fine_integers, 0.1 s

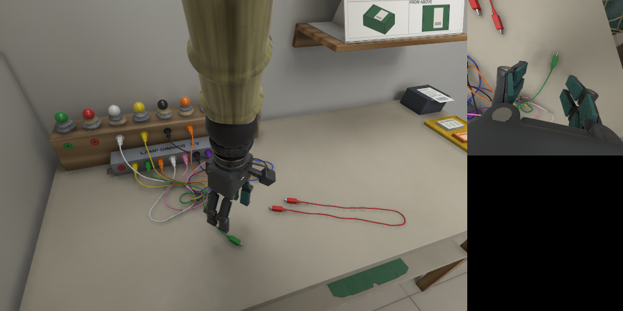R 599 -322 888, 0 0 -100, -15 99 0, 73. Base. Camera 371 -55 1351, 48 -58 -66, -75 -66 4
59896,-32180,88779,2393,-31288,66,7291,0,0,0

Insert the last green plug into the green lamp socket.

59431,-31651,86854,2383,-31292,59,3290,-7,0,-3
